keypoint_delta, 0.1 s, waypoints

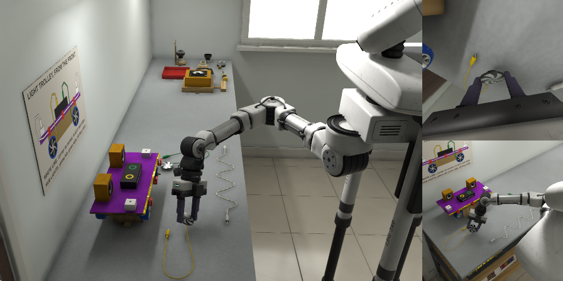R -57 818 1013, -7 91 -42, 68 35 64, 50. Base. Camera 868, 1 47 88, 100 -2 0

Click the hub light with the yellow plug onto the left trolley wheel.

R516494486465495521424497520 B500500500
